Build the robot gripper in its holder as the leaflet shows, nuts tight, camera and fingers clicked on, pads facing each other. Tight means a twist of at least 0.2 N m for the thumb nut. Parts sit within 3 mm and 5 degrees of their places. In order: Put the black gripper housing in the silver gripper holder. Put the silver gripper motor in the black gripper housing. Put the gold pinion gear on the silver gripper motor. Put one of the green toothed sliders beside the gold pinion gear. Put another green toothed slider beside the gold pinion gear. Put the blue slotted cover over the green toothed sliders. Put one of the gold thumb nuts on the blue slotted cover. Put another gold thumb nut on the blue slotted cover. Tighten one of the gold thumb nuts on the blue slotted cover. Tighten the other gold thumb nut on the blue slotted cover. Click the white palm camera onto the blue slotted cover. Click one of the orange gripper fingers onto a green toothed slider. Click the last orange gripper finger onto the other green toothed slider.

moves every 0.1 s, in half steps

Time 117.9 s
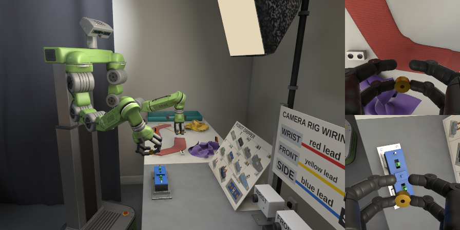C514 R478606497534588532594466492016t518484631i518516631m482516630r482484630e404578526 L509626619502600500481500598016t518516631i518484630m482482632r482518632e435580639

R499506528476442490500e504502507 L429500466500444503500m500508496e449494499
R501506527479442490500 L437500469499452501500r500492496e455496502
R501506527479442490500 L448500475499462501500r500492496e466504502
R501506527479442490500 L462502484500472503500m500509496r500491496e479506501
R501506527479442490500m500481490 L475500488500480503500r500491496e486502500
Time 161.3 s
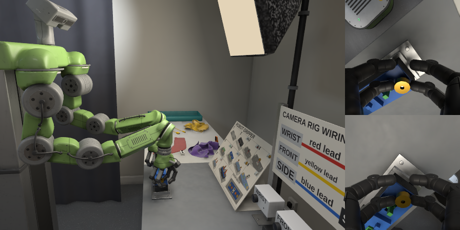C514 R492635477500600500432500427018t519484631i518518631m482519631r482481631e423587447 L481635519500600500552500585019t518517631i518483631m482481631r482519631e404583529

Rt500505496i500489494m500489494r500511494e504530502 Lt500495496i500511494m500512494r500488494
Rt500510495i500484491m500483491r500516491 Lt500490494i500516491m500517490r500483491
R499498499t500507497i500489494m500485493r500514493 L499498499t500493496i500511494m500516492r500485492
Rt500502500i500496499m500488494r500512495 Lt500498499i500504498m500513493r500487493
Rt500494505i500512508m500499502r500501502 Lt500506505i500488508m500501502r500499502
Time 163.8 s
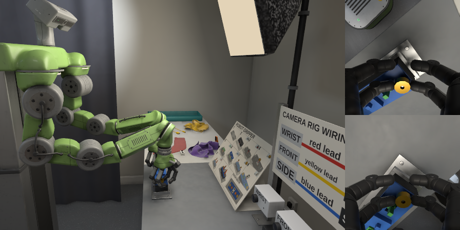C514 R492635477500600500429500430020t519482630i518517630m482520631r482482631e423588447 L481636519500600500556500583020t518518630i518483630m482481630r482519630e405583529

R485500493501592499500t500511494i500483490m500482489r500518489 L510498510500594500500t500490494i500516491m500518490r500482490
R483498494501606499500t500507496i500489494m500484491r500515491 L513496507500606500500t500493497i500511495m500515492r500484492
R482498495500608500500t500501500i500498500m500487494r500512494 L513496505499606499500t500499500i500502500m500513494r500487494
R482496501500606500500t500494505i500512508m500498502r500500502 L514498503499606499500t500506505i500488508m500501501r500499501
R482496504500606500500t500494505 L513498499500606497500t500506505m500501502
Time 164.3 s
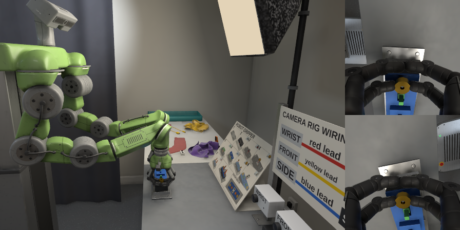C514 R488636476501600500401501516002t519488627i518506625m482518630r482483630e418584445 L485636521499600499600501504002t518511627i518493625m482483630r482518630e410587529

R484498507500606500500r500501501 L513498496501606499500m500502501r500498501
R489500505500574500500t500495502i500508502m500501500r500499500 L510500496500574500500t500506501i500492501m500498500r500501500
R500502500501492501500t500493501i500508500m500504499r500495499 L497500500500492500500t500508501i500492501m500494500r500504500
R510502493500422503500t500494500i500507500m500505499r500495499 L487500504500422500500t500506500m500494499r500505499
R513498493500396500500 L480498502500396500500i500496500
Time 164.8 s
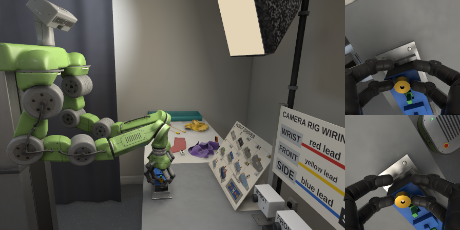C514 R487636476500600500412500547024t519480631i518520630m482520631r482479631e417582445 L486636521499600500596501471025t518521631i518480631m482479631r482520631e411588529

R513498496500392500500m500502500r500499500 L480498500501392499500m500499500
R514498500500392500500 L482498495501392499500
R514498503500392497500t500506500i500495500m500495500r500505500e513506505 L485500493500394500500t500494500i500505500m500505500r500495500e486490500
R513498507500392497500r500505500 L486500491499394501500i500505500r500495500e490490498
R510500507500410500500i500495500m500495500r500505500 L489498491500410500500i500505500m500506499r500495500
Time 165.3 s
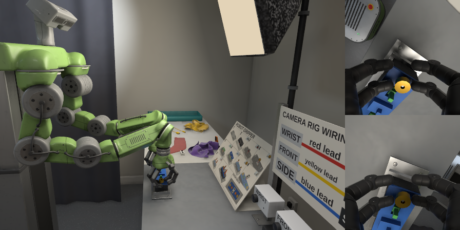C514 R492636477500600500419500442022t519482631i518520631m482520631r482480631e421585446 L482636520500600500569500572022t518518631i518480631m482480631r482520631e406585529

R504500504500452500500t500499499i500499499m500498499r500502499 L493498496500452500500t500502499i500501499m500501499r500499499
R499498499500504500500t500502498i500494497m500492496r500507496 L497498500500504500500t500499498i500506497m500507497r500493497
R490498493500558500500t500506496i500488493m500486492r500514492 L504500504500558500500t500494496i500512493m500513493r500487493
R486498491500594500500t500509495i500485492m500483490r500517490 L508500509500594500500t500490495i500516491m500518490r500482490
R483498494499606499500t500506497i500490495m500486492r500515492 L511498509500606500500t500493496i500511494m500515491r500484491
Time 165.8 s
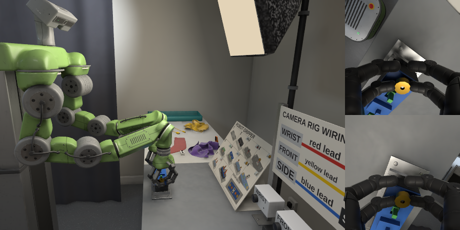C514 R491636476500600500410500457004t519488627i518508625m482517629r482482630e421584446 L482636520500600500580500559004t518512627i518492625m482483629r482517629e406585529

R482496495499606499500t500501500i500499500m500489494r500512494 L514498506500606500500t500499500i500502500m500512494r500487494
R482496498500606500500t500494505i500511508m500499502r500501502 L516496502500606500500t500506505i500488508m500501502r500499502
R482498501500608500500 L514496497500606500500
R483498505501608499500r500502501 L513498496500606500500
R487500504501572501500t500494501i500508501m500501500r500500499 L507500496499574499500t500506501i500492502m500499500r500501500
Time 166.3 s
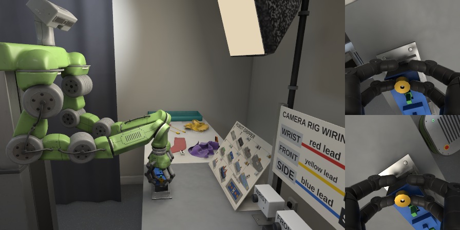C514 R487635477501600500416501554014t519485630i518514630m482518632r482481632e416580444 L487635521499600500593501465014t518515630i518485630m482482632r482519632e412589529

R499500499501490501500t500492501i500508500m500505499r500496499 L496502498500492497500t500508501i500492501m500495500r500505500
R509500495500422500500t500494500m500506499r500495498 L486502503501422499500m500494499r500505499
R513500493500396500500 L482500501500396500500t500503500
R513498496500392500500m500502499r500498499 L482498501500392500500m500499499r500501499
R514498500500392500500 L483498497500392500500
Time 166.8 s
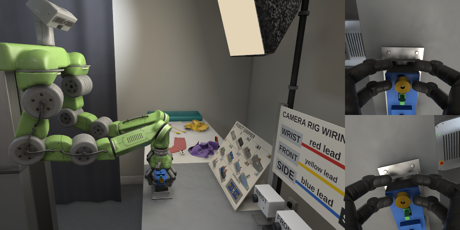C514 R489636476500600500400500499029t519478630i518522631m482523631r482477630e419582445 L484636521500600500598500520029t518523631i518477631m482476631r482523631e408587529

R515498505500392500500t500506500i500495500m500495500r500504500 L485498493500392500500t500493500i500505500m500505500r500495500
R514498506501394499500 L486498488500394500500t500494500m500505500
R510498507501410499500i500495500r500504500 L487498490500410500500i500505500m500505500r500495500
R503500503499452499500t500502500i500497500m500500499r500504500 L493500496499452501500t500502499i500502499m500501499r500499499
R497498500499504499500t500498500i500498499m500498499r500501500 L499500501499504501500t500499498i500507496m500507496r500493496
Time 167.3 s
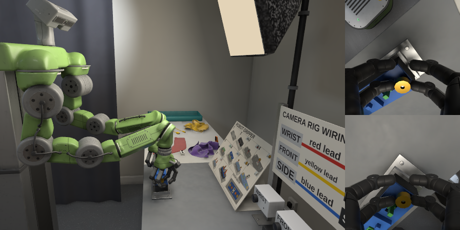C514 R492636477500600500431500427018t519483630i518517631m482520631r482480630e423585447 L481636519501600500553500585019t518517630i518482631m482481631r482520631e405583529

R490500496500558500500t500502498i500492496m500491496r500507497 L504498507500558500500t500494496i500513493m500513493r500486493
R485500493500594500500t500507495i500487493m500485493r500513493 L508498509500594500500t500490494i500516490m500518490r500482490
R483498494500606500500t500509495i500486492m500484492r500515492 L511498509500606500500t500493497i500510495m500515492r500484492
R483498497500606500500t500505498i500493497m500487494r500512494 L513498507501606499500t500499500i500502500m500512494r500487494
R483498500500606500500t500495504i500510506m500499501r500501501 L514496503501606499500t500506505i500488508m500501501r500498501
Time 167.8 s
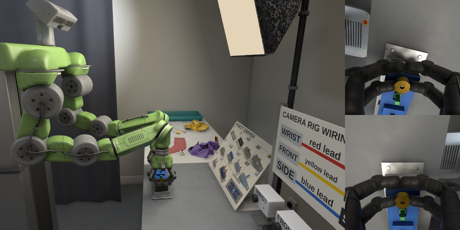C514 R489636476500600500400500496000t519490626i518504624m482517629r482483629e419582445 L484636521500600500597501523000t518510626i518496623m482483629r482518629e408586529

R483498502500606500500r500501502 L514496500499606499500t500506505m500501502r500498502
R483498505500606500500m500499501 L513498496499606499500m500502501
R489500505500574500500t500494501i500508502m500502500r500499500 L509500495500574500500t500506501i500492502m500499500r500501500
R499502499500492500500t500493501i500508501m500505500r500495500 L497500500500492500500t500507501i500492501m500496500r500504499
R507502493500422500500m500506499r500495499e503504500 L487500504500422500500t500506500m500495499r500505499e489500503
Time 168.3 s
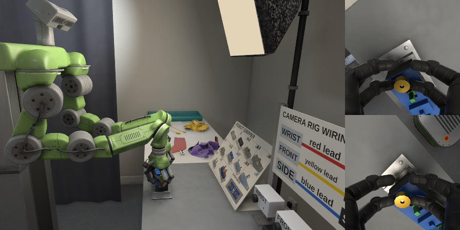C514 R486636477500600500420500560019t519482630i518517631m482519631r482481631e416579444 L487636520499600500590501456019t518518630i518483631m482481632r482519632e412588529

R513498493500396500500m500504500 L482500504500394500500m500496499
R514496497500392500500m500501500 L482498498500392500500m500498500
R516498502500392500500r500500499 L482500495500392500500m500500499
R514498503500394500500t500506500i500495500m500495500r500505500 L485500493500394500500t500493500i500505500m500505500r500495500
R514498506500394500500m500495500 L486498491500394500500t500494500
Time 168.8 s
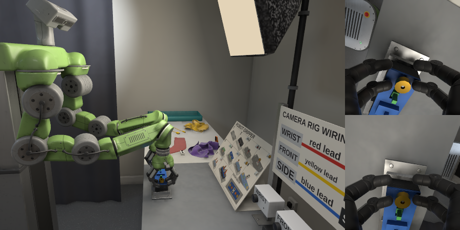C514 R491636476499600500409500460027t519479631i518522631m482522631r482478630e421582446 L482636520500600499582500557027t518521631i518478631m482478630r482522631e406585529

R510498507501410499500i500494500m500495500 L487498490500410500500i500506500m500505500r500495500
R504500504501450499500t500498499i500499499m500499499r500501499 L492500494500450500500t500502500i500501499m500501500r500498499
Rt500501498i500494497m500493497r500506497 Lt500499498i500506496m500506497r500493496
R497498500t500506496i500488493m500487493r500512494 Lt500494496i500512493m500512494r500487493
Rt500509495i500485492m500484491r500516492 Lt500491495i500515492m500515491r500484491
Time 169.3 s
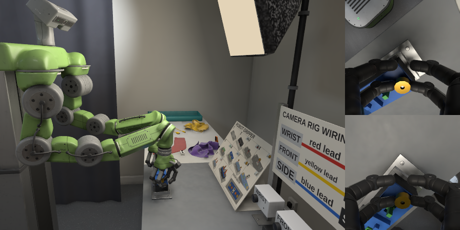C514 R492636477500600500433500426012t519484629i518512628m482518630r482482630e422584446 L481636519501600500551500586012t518516629i518488628m482483630r482518630e405583529

R496498498499516499500t500506497i500491495m500486493r500514493 L501496501500518500500t500495497i500509496m500512493r500486493
R492496494499558499500t500496503i500509505m500499501r500502501 L504496504500558500500t500504504i500491506m500501501r500499501
R486496494500592500500i500512507 L508496509500592500500i500488507
R483498494500606500500m500498501r500502501e487496495 L511496509500604500500m500501502r500498501e511506500
R482500495500606500500m500496499 L511500506500606500500
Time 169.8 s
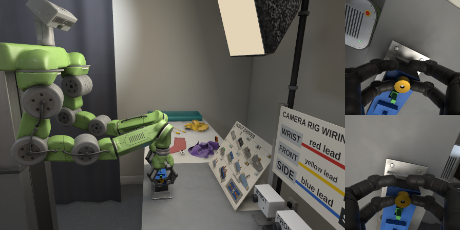C514 R490636476500600500403500475014t519484630i518514630m482519632r482482631e420582445 L483636521500600499590500543014t518516631i518486630m482482631r482518631e407585529

R482500501500606500500 L513500502500606500500
R482502504500608500500r500504499 L514500500500608500500m500503499r500496499
R483502505500606500500m500495498 L513500496500606500500
R489500505501572501500t500496500i500505500m500500498r500500498 L507500496500572497500t500504499i500496500m500499498r500500498
R499500499501492501500t500494500i500507500m500503498r500497498e501492501 L497500500500492497500t500506499i500493500m500496498r500503498e500514500
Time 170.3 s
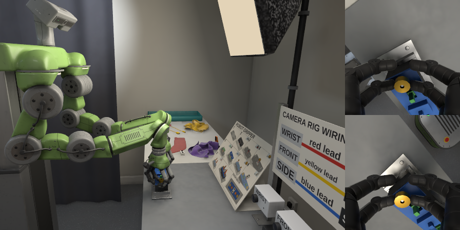C514 R486636477501600500421500561018t519483630i518517631m482518631r482481631e416579444 L487636520499600500590500456018t518517631i518484630m482482632r482518632e412588529

R510500493500424500500m500504498r500496498 L487500504500424500500t500506500m500495498r500504498
R513498493500396500500m500504499 L483498502500396500500m500495499r500504499
R514496497500392500500m500503500r500498500 L480498500500392500500m500498500r500503500
R514498500499394499500m500501501r500499501 L482498495500394500500m500499501r500501501
R514500503499394499500t500506500i500495500m500496501r500504501 L483498494500394500500t500493500i500504500m500504501r500496501
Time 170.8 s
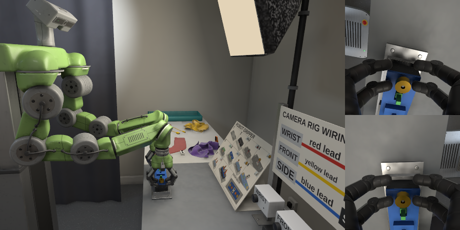C514 R490636476500600500402500479029t519478630i518523631m482523630r482477630e420581445 L483636521500600500592500540030t518523631i518477630m482477630r482523630e407586529

R513500507500394500500m500496501 L485500490500394500500t500493500i500505500
R510498507501410499500i500495500m500495500r500505500e511506506 L489500491500412500500t500495500m500505500r500495500e494494497
R504498504501454499500t500498500i500499500m500499500r500501500 L494500494499454501500t500502500i500501500m500501500r500499500
R497498500500506500500t500501499i500494497m500493497r500507497 L499498499499504501500t500499498i500506497m500506497r500493496
R492498494500558500500t500506496i500487493m500486493r500514493 L504498507500558500500t500494495i500512493m500513493r500486492
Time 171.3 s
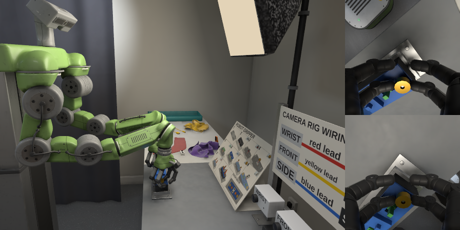C514 R492636477500600500429500430019t519482630i518517630m482519631r482481631e422583446 L481636519500600499556501583020t518518630i518482630m482481630r482519631e405584529

R486498491500592500500t500510494i500484490m500482489r500518489 L508500509500594500500t500490494i500516490m500517490r500481489
R482498493500604500500t500507496i500490494m500485491r500514491 L511498509500604500500t500493496i500511494m500515492r500484491
R482498495500606500500t500496504i500509506m500498501r500501501 L513496505501606499500t500499500i500502500m500512494r500487494
R482498501500608500500t500494505 L514496503501608499500t500506505i500489508m500501502r500499502
R482498504500606500500 L514498500499606499500t500506505
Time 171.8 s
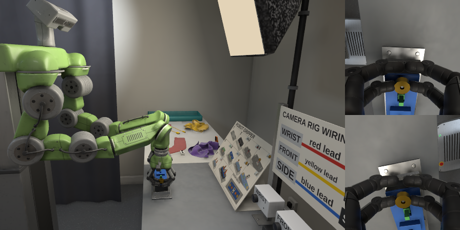C514 R488636476500600500401500516010t519486629i518512628m482518631r482482631e417579445 L485636521499600500600501503002t518511627i518493625m482483630r482518630e410588529

R483500505500606500500m500497500r500502500 L513498496499606499500i500491506m500502502r500498501
R489500505500574500500t500495501i500505501m500501500r500498500 L507500496500572500500t500506501i500492502m500499500r500501499
R499500499499492501500t500493500i500507500m500505499r500495499 L497500500500490500500t500507501i500492501m500495500r500504499
R509500495499422501500t500494500m500506499r500495499 L487500504501422499500i500493500m500494499r500505499
R514498495500396500500 L482500504501396499500
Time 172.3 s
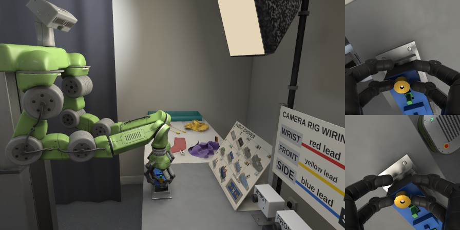C514 R487636476500600500408500539026t519479630i518521630m482521631r482478631e417579445 L486636521500600500598500481026t518521631i518479631m482478631r482521631e411589529

R516498496500392500500m500502500r500499500 L480498500500394500500m500499499r500502500
R514498500500392500500 L482498495500394500500
R514498503500392500500t500506500i500496500m500495500r500505500e510508504 L485500493500392500500t500494500i500505500m500505500r500495500e486490500
R511500506500392500500i500495500 L486500488500392500500i500505500
R510500507500410500500m500495500r500505500 L489498491500410500500i500505500m500505500r500495500
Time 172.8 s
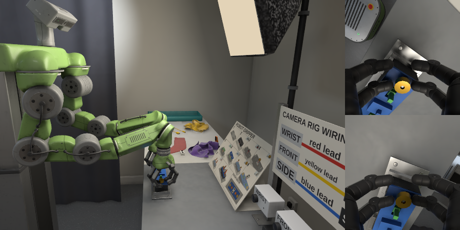C514 R491636476500600500413500451024t519480630i518521630m482521631r482479631e421582446 L482636520500600500576500565024t518519631i518479630m482479631r482521631e406585529

R504498504501452499500t500498500i500499500m500499500r500501500 L493498496500452500500t500501499i500501499m500501499r500499499
R497498500501504499500t500501498i500494497m500493496r500506496 L499500501499504501500t500498497i500506497m500507496r500493496
R492498494500558500500t500506496i500488493m500486492r500513493 L504500507499558501500t500494495i500512493m500513493r500486492
R486498491500594500500t500510494i500484490m500482489r500517490 L508498509500594500500t500491494i500516491m500517490r500482490
R483498494500606500500t500507497i500490495m500485492r500515492 L511496509501606499500t500494497i500510495m500515492r500485492
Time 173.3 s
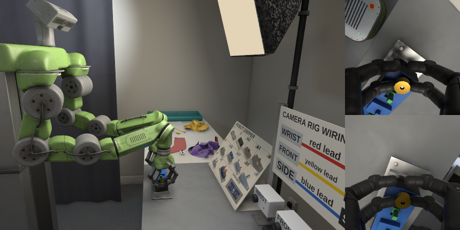C514 R491636476500600500410500457004t519488627i518508624m482517629r482483629e420582446 L482636520499600500580501559004t518512626i518492624m482482629r482517629e407586529

R480498497500606500500t500501500i500498500m500487494r500512494 L511496506499606499500t500499500i500502500m500512494r500488494
R482496501500606500500t500494505i500511508m500499502r500500502 L514496503499606499500t500506505i500488508m500502502r500499502
R483496502500606500500t500494505m500498502 L516498499500606500500t500506505
R483498505500606500500 L514498495501606499500
R489500505500574500500t500494501i500508502m500501499r500498500 L509500497499574499500t500506502i500492502m500499500r500502500
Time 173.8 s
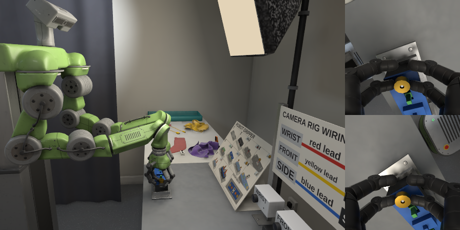C514 R487636476501600500410501544012t519485630i518513629m482519632r482482631e416577444 L486636521499600500597501474013t518515630i518486630m482482631r482518631e412589529

R500502500500492500500t500493501i500509501m500505499r500495500 L497500500499492499500t500508501i500492501m500495500r500505500
R510502493499422501500t500494500r500494499 L487500504501422499500t500506500m500495499r500506499
R513498493500396500500i500504500r500496499 L482498501500396500500r500504499
R513498496500392500500 L480498500500392500500r500501499
R514498500500392500500r500501500 L482498495500392500500
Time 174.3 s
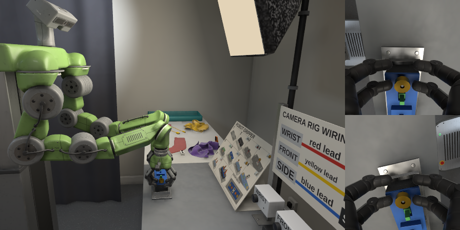C514 R489636476500600500400500509029t519478631i518522631m482523631r482476631e418581445 L484636521500600499599500510029t518522631i518477631m482477631r482523631e408587529

R515498505500394500500t500506500i500495500m500495500r500505500 L485500493500392500500t500494500i500505500m500505500r500495500
R513498507500394500500e513506505 L486500491500392500500e490488498
R510498507500410500500i500495500m500495500r500505500 L489500491500410500500i500506500m500505500r500495500e493492498
R504498504500452500500t500498500i500499500m500499499r500501500 L492498494499454501500t500502500i500502499m500501499r500499499
R499498499501504499500t500501498i500494497m500493496r500506497 L497498500499506501500t500499498i500506496m500506496r500493496
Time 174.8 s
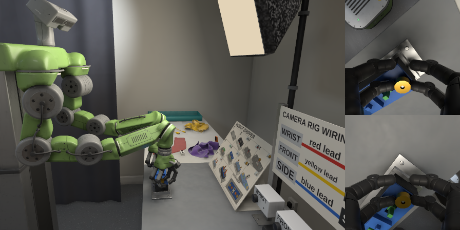C514 R492636477499600500432499427019t519483631i518518631m482520631r482481631e422583447 L481636519500600500552500585019t518517631i518483631m482481631r482520631e405584529

R492500494501558499500t500506496i500488493m500486492r500513493 L504498507500558500500t500494496i500512493m500513493r500486493
R486500491499594499500t500510494i500484490m500482489r500517490 L508498509500592500500t500490494i500515491m500516491r500483490
R483498494500606500500t500506496i500490494m500484491r500514492 L513498507500604500500t500494497i500510495m500514493r500485492
R482498495500606500500t500501500i500498500m500487494r500511494 L514498506500606500500t500499500i500502500m500511495r500488494
R482496498500606500500t500494505i500512509m500498502r500501502 L514496503500608497500t500506505i500488508m500501502r500499502
